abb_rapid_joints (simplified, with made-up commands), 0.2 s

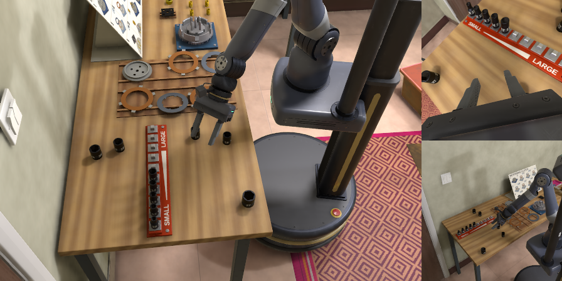R joints -41 30 113 92 15 67, 387 350 88, 27 58 -77, 91 -41 1, 50. Torso joints 512. Base. Camera 280 1109 1045, 7 -61 -79, -99 -12 1
MoveAbsJ [-40.5,30.2,112.6,92.3,15.3,67.3], v10, fine, tool0;
g_MoveTo 50.3;
Set_torso [511.5];
Set_base [0.0,0.0,0.0];

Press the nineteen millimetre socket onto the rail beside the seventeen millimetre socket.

MoveAbsJ [-39.1,25.9,121.3,99.9,17.9,55.3], v300, fine, tool0;
Set_base [-0.2,0.0,0.0];
